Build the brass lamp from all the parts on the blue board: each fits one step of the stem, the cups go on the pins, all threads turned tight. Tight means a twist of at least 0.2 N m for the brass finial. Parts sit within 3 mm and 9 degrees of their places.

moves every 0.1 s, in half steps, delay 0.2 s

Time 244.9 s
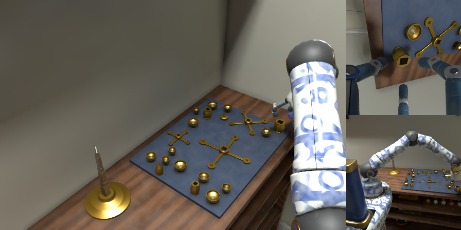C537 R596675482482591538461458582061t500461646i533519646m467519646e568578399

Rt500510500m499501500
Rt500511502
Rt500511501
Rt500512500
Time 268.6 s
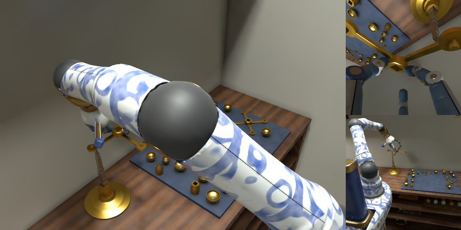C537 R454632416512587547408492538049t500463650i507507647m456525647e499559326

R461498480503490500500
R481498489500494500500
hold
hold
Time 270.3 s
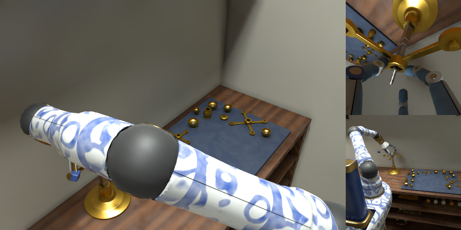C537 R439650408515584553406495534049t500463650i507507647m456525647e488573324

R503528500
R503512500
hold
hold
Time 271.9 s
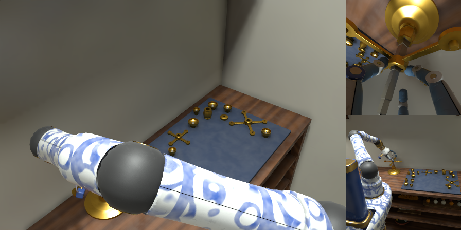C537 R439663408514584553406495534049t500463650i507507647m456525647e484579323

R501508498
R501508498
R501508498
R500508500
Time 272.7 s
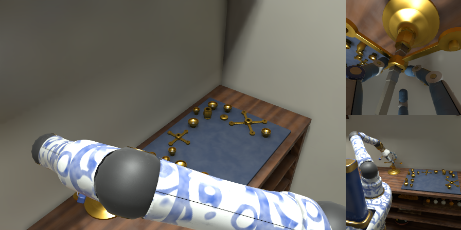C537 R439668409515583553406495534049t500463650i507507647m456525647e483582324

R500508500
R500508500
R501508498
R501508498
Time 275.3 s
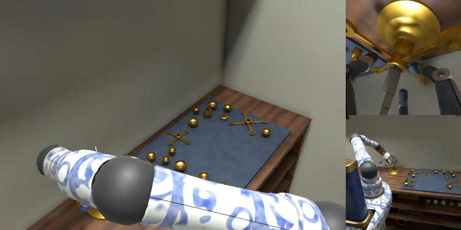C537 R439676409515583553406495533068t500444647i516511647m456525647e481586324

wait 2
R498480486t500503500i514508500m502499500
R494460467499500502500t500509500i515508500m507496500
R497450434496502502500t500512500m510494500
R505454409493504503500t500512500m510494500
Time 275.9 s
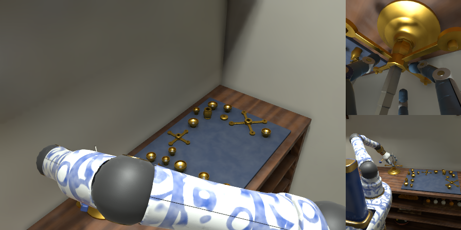C537 R439674408515584553406496533067t500448646i519511647m456525647e481585323

R520470394489506505500t500502500i499499499m503499499
R537490399485506507500t500507498i489494496m510494497e541448445
R567504432483506507500t500504500i501500500m503499500
R596512472481508506500t500508499i494497499m509495498
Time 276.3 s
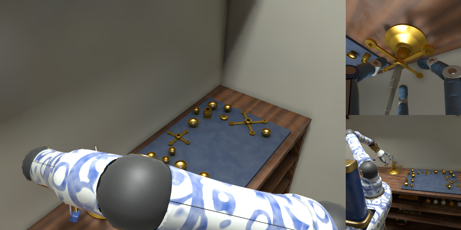C537 R440666390513586549407494535060t500460647i531518647m466519647e487575313

R618516509478508507500t500499501i506504502m498501501
R625516534477510508500t500499501
R627516545477510508500m496502501
R629516546475510507500
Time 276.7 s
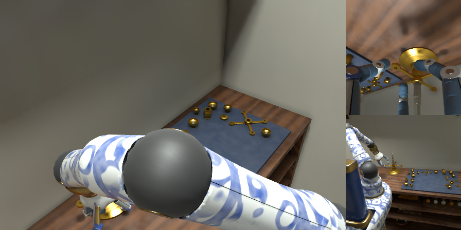C537 R458668382509592537409493540048t500466646i526515645m473516645e498561312

R629516546475510507500
R629518546475510507500i501500500
R627518545478508507500e555480592
R626516544479508505500
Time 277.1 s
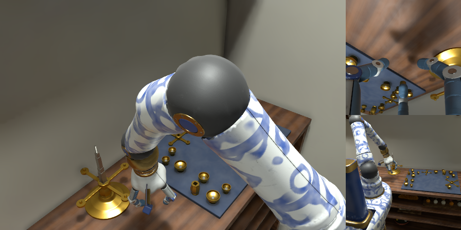C537 R485672391505598520412495547056t500464647i530518647m469518646e510550332

R618516544482508505500
R607514539485506504500
R583512529489504502500
R555508519
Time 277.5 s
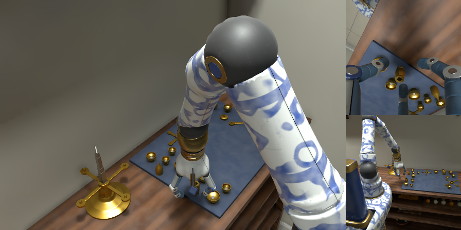C537 R510675399500600505415497553056t500464647i531518647m469518646e522546350

R528504510498502499500
hold
R502500501
hold
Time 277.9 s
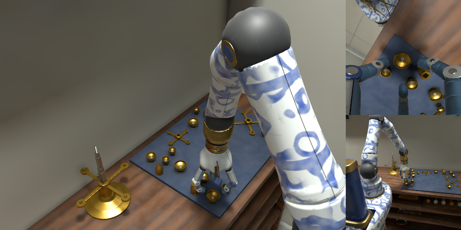C537 R523677404499600500416499555056t500464647i531518647m469518646e527547358

R500502500
R500518500498500499500
R502536501500498497500
R500544503
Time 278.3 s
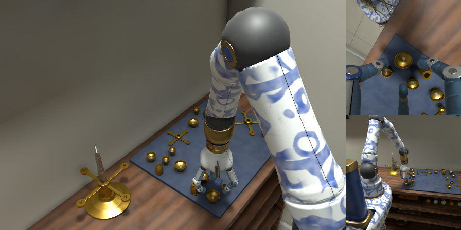C537 R523677404499600500416499555056t500464647i531518647m469518646e527547359

R502542501500500500500
R500534500
R500526500
R500514500
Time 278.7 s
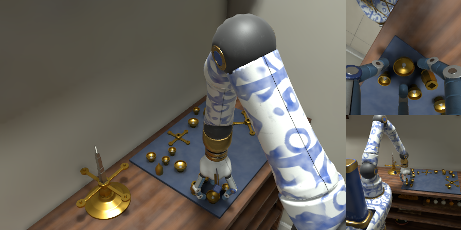C537 R523686404501600500416501554056t500464647i531518647m469518646e524552365

hold
hold
R500500500t500503500i498499500m502499500
Rt500506500i496498500m504498500
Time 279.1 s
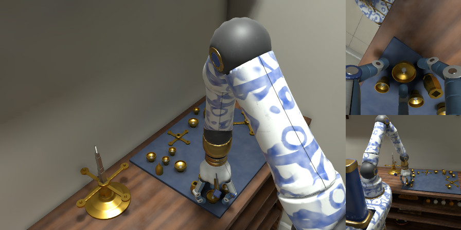C537 R523689404500600500416500555056t500464647i531518647m469518646e524554368

hold
Rt500506500i496498500m504498500
Rt500506500i496498500m504498500
Rt500506500i496498500m504498500
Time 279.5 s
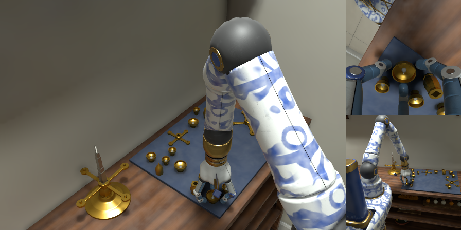C537 R523689404500600500416500555047t500469647i528516647m472516646e524554368

Rt500506500i496498500m504498500
Rt500501500i496497500m504498500
Rt500502499i499499500m500499500
Rt500506498i494496498m505497498
Rt500510496i489494495m510494496
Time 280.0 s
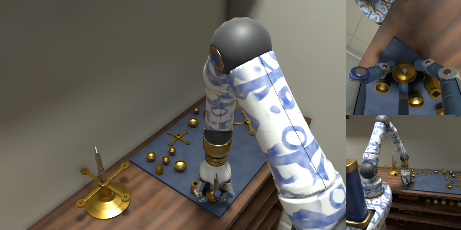C537 R523689404500600500416500555038t500475647i524515647m476514646e524554368

Rt500513495i486491493m514492494
hold
hold
R498474499
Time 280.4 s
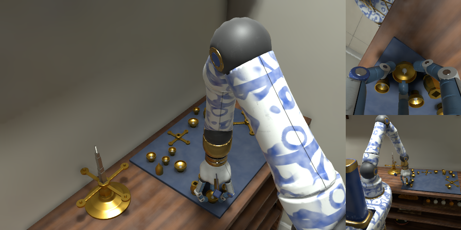C537 R523690404500600500416500555035t500477646i523514646m477513646e524554368

R491450499
R463432494
R429428490500498500500
R398436485
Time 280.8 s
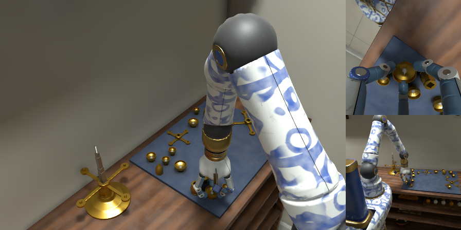C537 R523684404500600500416500555035t500477646i523514646m477513646e525551364

R382452481501496498500e461498441
R373462479e456508452
R370464480500496500500e459512461
R373464479502496501500e461516468
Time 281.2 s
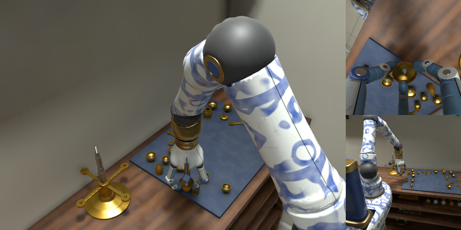C537 R500671400501600501415501553035t500477646i523514646m477513646e520547350

R376468479502496501500e460520474
R382478481e457528482
R394494484500498503500
R428514488
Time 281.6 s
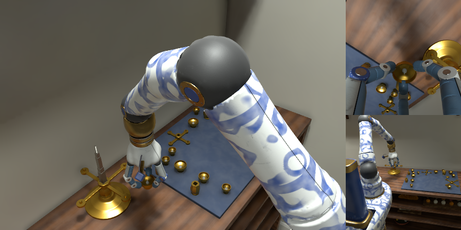C537 R474663396502600501414501551035t500477646i523514646m477513646e511551343

R463526494
R488522499
R499508502
hold
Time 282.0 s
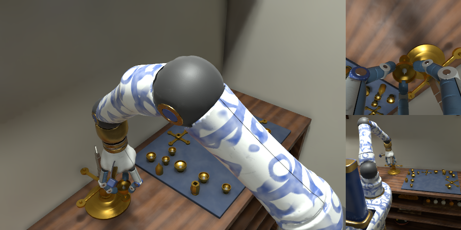C537 R460667394501600501414500550035t500477646i523514646m477513646e503557342

hold
hold
hold
R500502500
R500506500
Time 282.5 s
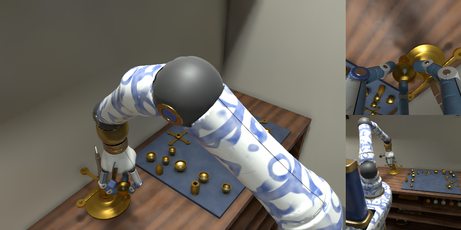C537 R460667394500600502414500550035t500477646i523514646m477513646e503557342

R500510500
R500510500
R500510500
R500510500
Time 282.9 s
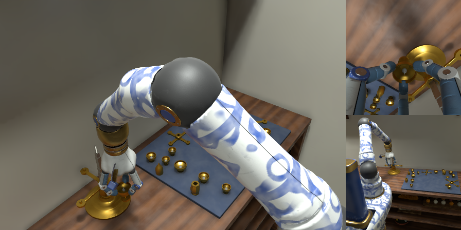C537 R460669394500600501414500550035t500477646i523514646m477513646e502558342

R502510501
R502510501
R502512501
R500512500
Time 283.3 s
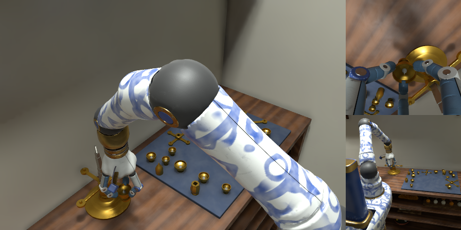C537 R460671394500600502414500550035t500477646i523514646m477513646e501559343

R500508500
hold
hold
Rt500508497i491494496m510494496
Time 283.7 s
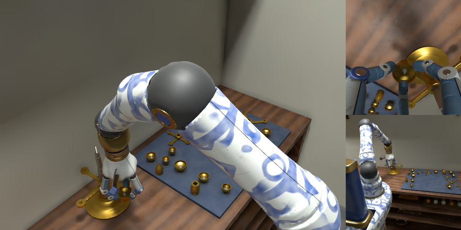C537 R460673394500600502414500550035t500476646i523514646m477513646e500560344

Rt500503499i497498499m504498499
Rt500499500i501500500m499500500
Rt500499500i501500500m499501500
Rt500498500i501501500m498501500
Rt500498500i502501500m498501500
Rt500498500i502501500m498501500
Rt500497500
Rt500497500i500499500m501500500
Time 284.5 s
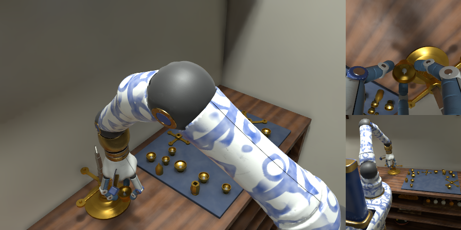C537 R460673394500600502414500550041t500473647i526515646m474515646e500560344

Ri499499500m501500500
hold
hold
R502478501t500495500i505503500m495503500
R505456503t500494500m494503500
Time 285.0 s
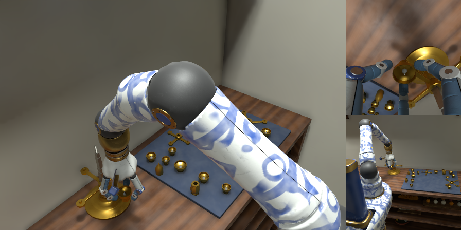C537 R460673394500600502414500550044t500470647i526515646m474515646e500560344

R521450522500498500500
R539458545
R562478568498498499500
R576498583498496499500e518500547
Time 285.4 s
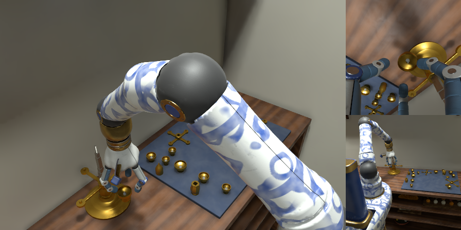C537 R463665397500600502413499550055t500464647i530517646m469518646e504557343

R583512590498494499500e515510555
R584516593498494499500e516514560
R584518593500494500500
R582522589500494500500
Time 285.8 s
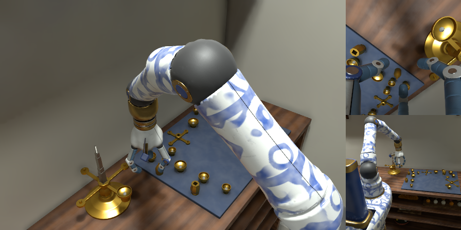C537 R479665415500600500412500547056t500464647i531518646m469518646e509556353

R574530579
R563538566500498500500
R539540542
R518536520
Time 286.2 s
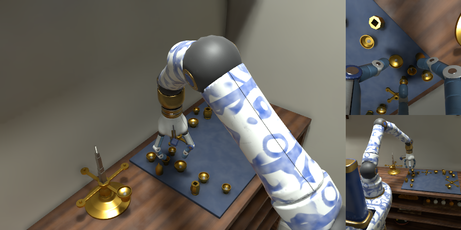C537 R495670433500600499410500544056t500464647i531518646m469518646e513561367

R505522506
hold
hold
hold
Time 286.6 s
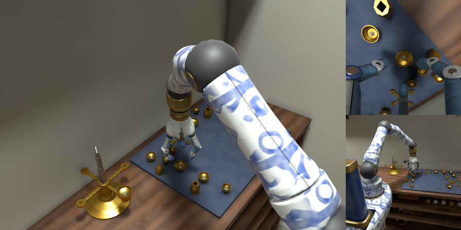C537 R499677437500600499410500543056t500464647i531518646m469518646e514565374

R498518496501498498500
R499538494
R498548496
R498544499
R500536500
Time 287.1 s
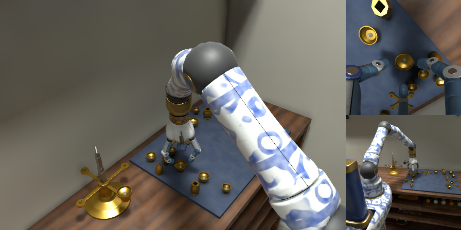C537 R499681436501600500410501543056t500464647i531518646m469518646e513567374

R500528500
R500516500
hold
hold
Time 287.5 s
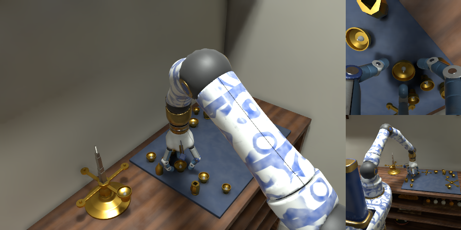C537 R499689436501600500409501543056t500464647i531518646m469518646e512571377

hold
Rt500506500i496498500m504498500
hold
Rt500506500i496498500m504498500
Rt500506500i496498500m504498500
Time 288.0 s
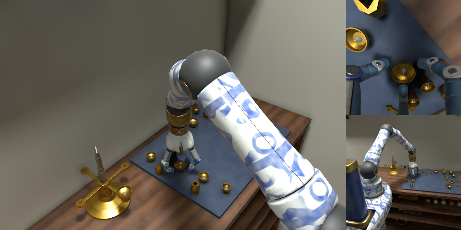C537 R499689436501600500410501543054t500465647i530517646m469518646e511572377

Rt500506500i496498500m504498500
Rt500506500i496498500m504498500
Rt500506499i496498500m504498500
Rt500501499i499499500m499500500
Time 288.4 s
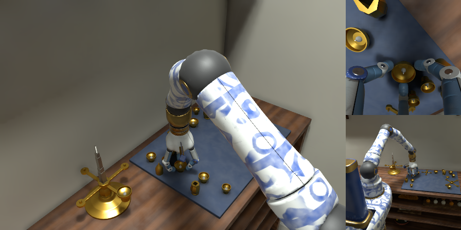C537 R499689436501600500410501543041t500473647i525515646m474515646e511572377

Rt500505498i495497498m505496498
Rt500509497i490494496m511493496
Rt500511496i488493495m513492495
Rt500508497i491494496m510494496
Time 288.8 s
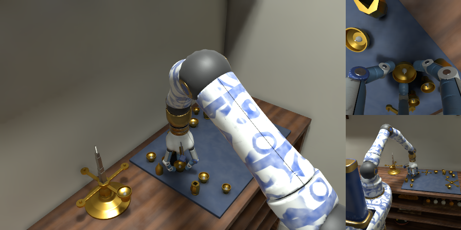C537 R499689436501600500410501543038t500475647i524514647m475515647e511572377

hold
hold
R500476500e499488487
R500448497e503472478
R492422487e509454462
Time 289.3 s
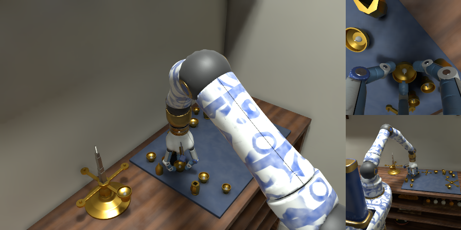C537 R499689436501600500410501543036t500476647i523514646m476514646e511572377

R481408472e508446450
R459418444500498500500t500509496i489493495m512493495e501448435
R440440422500496500500t500511496i488492495m513493495e496454429
R430462405500494500500m514492494e490464427
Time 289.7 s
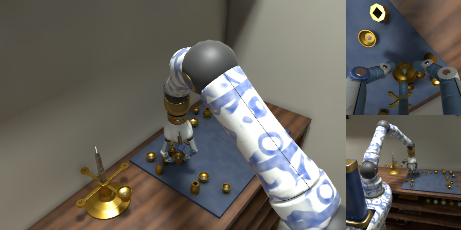C537 R498677434500600500410500543036t500476647i523514646m476514646e513563370

R426474400500494500500
R423480397500494500500i487492495
R423480397500494500500
R423480397498494499500
